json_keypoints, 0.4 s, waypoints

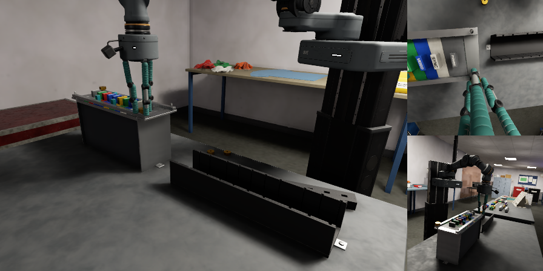R 716 -17 209, -1 0 -100, -93 36 1, 30. Base. Camera 820 714 408, -34 -87 -36, -93 36 2
{"arm": {"points": [716.5, -17.0, 328.9, 738.8, -26.3, 208.7, 692.5, -8.5, 209.0]}, "base": [0.0, 0.0, 0.000]}

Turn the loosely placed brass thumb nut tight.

{"arm": {"points": [716.5, -17.9, 329.8, 737.3, -5.5, 209.7, 694.4, -30.5, 209.9]}, "base": [0.3, -0.3, 0.000]}
